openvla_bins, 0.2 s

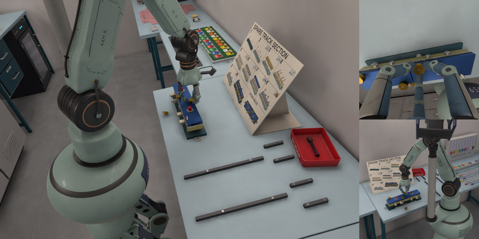R 50 -82 1023, 12 76 63, -49 60 -63, 19, tips 0 -18 146, 15 8 146, -15 9 147. Base. Camera 677, -13 -76 -63

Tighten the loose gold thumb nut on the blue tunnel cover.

128 128 128 124 106 110 10 128 115 134 144 134 137 113 140 138 128 128 128
